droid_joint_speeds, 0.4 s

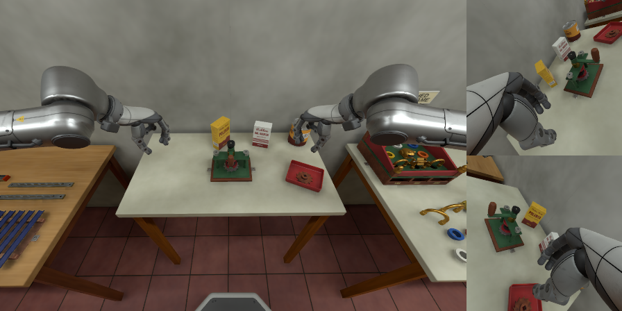R joints 60 82 -56 139 68 -59 42, 540 -223 973, 0 -1 -100, 82 58 0, 34, tips 14 25 134, 26 76 136, 7 76 135, -11 43 71. L joints 62 85 -59 140 68 -56 44, 535 231 972, 0 0 -100, -83 56 0, 37, tips 14 -24 134, 26 -77 136, 7 -77 136, -11 -43 71. Torso joints 641. Base. Head 0 46. Camera 135 0 1341, 69 0 -72, 0 -100 0

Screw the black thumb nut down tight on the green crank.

done
